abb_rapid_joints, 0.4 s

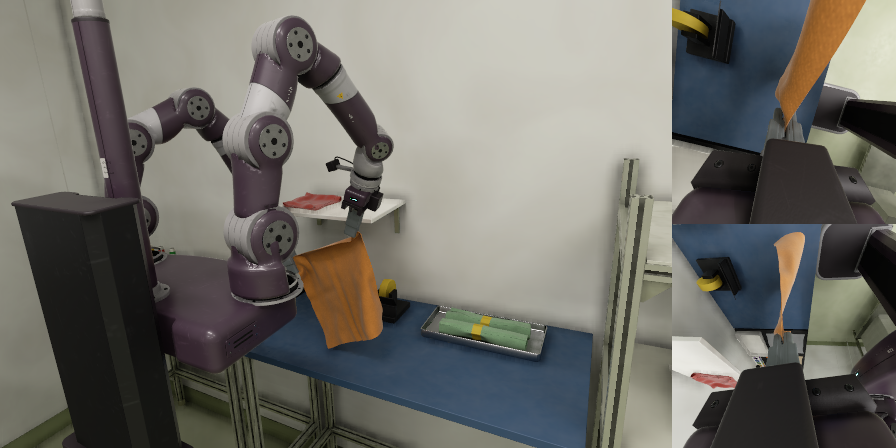R joints 19 5 8 126 34 46 40, 363 -199 1182, 13 38 -92, -98 -8 -18, 2. L joints -19 9 47 98 53 22 -117, 391 3 1045, 10 -35 -93, -99 -7 -8, 6. Torso joints 841. Base. Camera -502 -695 1480, 82 51 -27, 51 -86 -6
T_ROB_R: MoveAbsJ [18.9,4.8,8.3,125.7,33.6,46.1,39.8], vmax, fine, tool0;
T_ROB_R: g_MoveTo 1.7;
T_ROB_L: MoveAbsJ [-19.1,9.0,47.1,97.8,53.4,21.9,-117.4], vmax, fine, tool0;
T_ROB_L: g_MoveTo 6.1;
Set_torso [840.8];
Set_base [0.0,0.0,0.0];

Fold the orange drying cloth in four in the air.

T_ROB_R: MoveAbsJ [20.8,4.8,14.7,123.3,35.7,44.6,38.4], vmax, fine, tool0;
T_ROB_R: g_MoveTo 0.0;
T_ROB_L: MoveAbsJ [-21.2,10.9,29.7,112.0,27.5,19.9,-92.4], vmax, fine, tool0;
T_ROB_L: g_MoveTo 0.0;
Set_torso [845.9];
